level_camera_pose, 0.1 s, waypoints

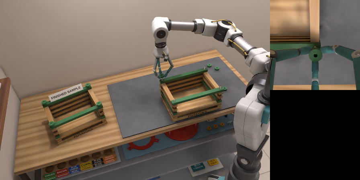R 56 949 1174, 0 100 0, -96 0 27, 23, tips 0 -16 199, 15 10 199, -17 10 199. Base. Camera 1144, -7 66 74, 99 11 0
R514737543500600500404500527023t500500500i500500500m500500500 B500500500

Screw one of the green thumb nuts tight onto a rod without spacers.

R515740543498600500404498527008t500509497i485493495m517491494 B500501500
